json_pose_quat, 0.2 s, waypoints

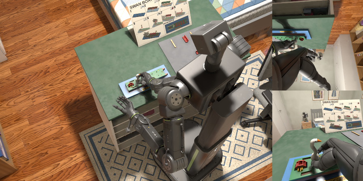R 444 114 72, 47 50 -73, 73 -68 0, 12, tips 13 22 104, 13 55 105, 6 38 52, -8 35 47, -18 35 43. L 341 346 222, 88 38 28, -46 52 72, 81, tips 13 10 103, 18 -89 104, 3 -90 105, -11 -90 102, -24 -88 86. Base. Camera -337 682 1866, 36 -26 -90, -62 -79 -3
{"right": {"position": [0.444, 0.114, 0.072], "rotation": [0.146, -0.853, -0.371, -0.338], "gripper": 0.012, "thumb": [0.013, 0.022, 0.104], "index": [0.013, 0.055, 0.105], "middle": [0.006, 0.038, 0.052], "ring": [-0.008, 0.035, 0.047], "little": [-0.018, 0.035, 0.043]}, "left": {"position": [0.341, 0.346, 0.222], "rotation": [0.647, 0.130, 0.587, 0.470], "gripper": 0.081, "thumb": [0.013, 0.010, 0.103], "index": [0.018, -0.089, 0.104], "middle": [0.003, -0.090, 0.105], "ring": [-0.011, -0.090, 0.102], "little": [-0.024, -0.088, 0.086]}, "base": [0.000, 0.000, 0.000]}

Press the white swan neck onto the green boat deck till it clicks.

{"right": {"gripper": 0.000, "thumb": [0.014, 0.033, 0.101], "index": [0.015, 0.044, 0.102], "middle": [0.006, 0.037, 0.053], "ring": [-0.009, 0.035, 0.047]}, "left": {"position": [0.342, 0.346, 0.222], "rotation": [0.647, 0.131, 0.586, 0.470], "middle": [0.003, -0.089, 0.105]}}
